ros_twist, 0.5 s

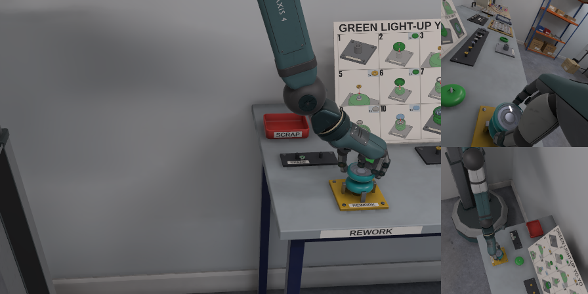R 675 -77 65, 18 26 -95, 85 -53 1, 34, tips 16 11 125, 16 78 125, 7 43 65. Camera 263 -808 627, 14 83 -53, 98 -17 -2

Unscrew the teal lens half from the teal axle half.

twist: {linear: {x: 0.001, y: 0.004, z: 0.000}, angular: {x: -0.82, y: 0.21, z: 1.10}}
gripper: {position: 0.019}
thumb: {thumb_x: 0.000, thumb_y: 0.000, thumb_z: 0.000}
index: {index_x: 0.000, index_y: 0.000, index_z: 0.000}
middle: {middle_x: 0.000, middle_y: 0.002, middle_z: -0.001}
